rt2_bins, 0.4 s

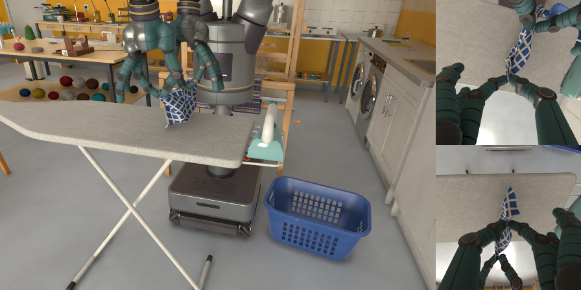R 600 -17 1036, 17 1 -98, 1 100 1, 0, tips 0 -18 232, 37 125 232, 0 10 235, -37 125 232. L 758 -57 1047, -24 1 -97, -21 98 6, 0, tips 0 16 233, 37 -124 232, 0 -11 236, -37 -124 232. Camera 1642 345 1340, -87 -19 -46, -23 97 3

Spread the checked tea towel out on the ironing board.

0 129 100 102 131 126 114 255 128 128 128 128 128 128 128 128 128 128 128 128 128 97 100 124 120 109 255 128 128 128 128 128 128 128 128 128 128 128 128
